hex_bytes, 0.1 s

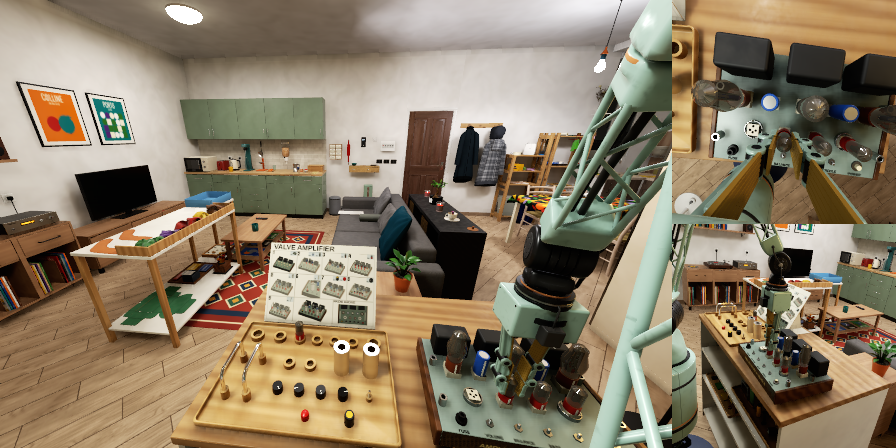R 405 533 395, 0 100 0, 99 0 -16, 25. Base. Head -17 20. Camera 1545, 0 34 94, 100 0 0

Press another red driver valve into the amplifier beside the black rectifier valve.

80180181D800800800FDD800800800800800
